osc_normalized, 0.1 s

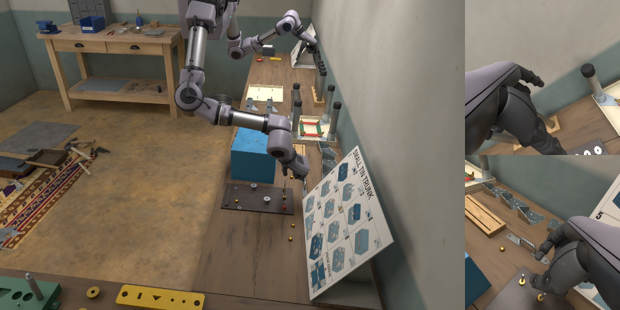R 380 -415 914, -20 32 -93, 95 30 -10, 11, tips 15 28 124, 22 65 126, 5 44 74, -11 40 66, -27 38 60. L 463 357 1123, 5 0 -100, -99 -9 -5, 72, tips 15 12 123, 26 -105 124, 5 -44 75, -11 -40 66, -27 -37 60. Base. Camera 295 -1394 1623, -11 83 -55, 99 14 0

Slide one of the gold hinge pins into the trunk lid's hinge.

[0.009, -0.082, -0.074, 0.005, -0.003, 0.055, 0.77, 0.000, 0.000, 0.000, 0.000, 0.000, 0.000, 0.000, 0.000, 0.000, 0.000, 0.000, 0.000, 0.000, 0.000, 0.000, 0.000, 0.000, 0.000, 0.000, 0.000, 0.000, -0.49, 0.000, 0.000, 0.000, 0.000, 0.000, 0.000, 0.000, 0.000, 0.000, 0.000, 0.000, 0.000, 0.000, 0.000, 0.000, 0.000, 0.000, 0.000]
